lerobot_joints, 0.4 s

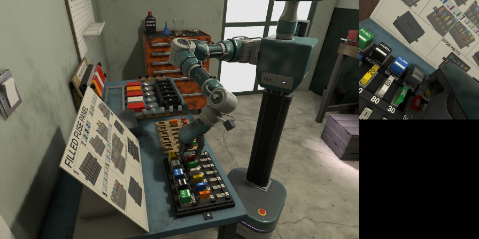R joints 97 28 -108 93 59 -87 111, 615 -96 58, 1 -1 -100, 76 -65 1, 13, tips 15 27 124, 16 65 125, 6 45 63, -10 43 56, -22 42 51. Torso joints 641. Camera 1115 226 556, -70 -51 -51, -59 81 0
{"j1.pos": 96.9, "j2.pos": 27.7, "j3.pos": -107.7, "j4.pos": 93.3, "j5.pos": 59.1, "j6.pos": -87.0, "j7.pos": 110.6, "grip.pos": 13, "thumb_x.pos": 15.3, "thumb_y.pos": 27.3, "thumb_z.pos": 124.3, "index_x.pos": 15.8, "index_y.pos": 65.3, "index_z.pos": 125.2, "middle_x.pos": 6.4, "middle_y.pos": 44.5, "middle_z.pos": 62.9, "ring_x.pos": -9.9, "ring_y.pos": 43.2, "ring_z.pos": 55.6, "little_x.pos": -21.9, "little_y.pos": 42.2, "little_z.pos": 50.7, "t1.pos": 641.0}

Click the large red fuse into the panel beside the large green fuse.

{"j1.pos": 97.0, "j2.pos": 27.8, "j3.pos": -107.6, "j4.pos": 93.5, "j5.pos": 59.2, "j6.pos": -87.3, "j7.pos": 110.5, "grip.pos": 17, "thumb_x.pos": 15.1, "thumb_y.pos": 23.9, "thumb_z.pos": 124.5, "index_x.pos": 15.4, "index_y.pos": 68.6, "index_z.pos": 125.4, "middle_x.pos": 6.3, "middle_y.pos": 44.0, "middle_z.pos": 63.5, "ring_x.pos": -10.0, "ring_y.pos": 43.5, "ring_z.pos": 55.5, "little_x.pos": -21.2, "little_y.pos": 41.4, "little_z.pos": 51.4, "t1.pos": 640.9}
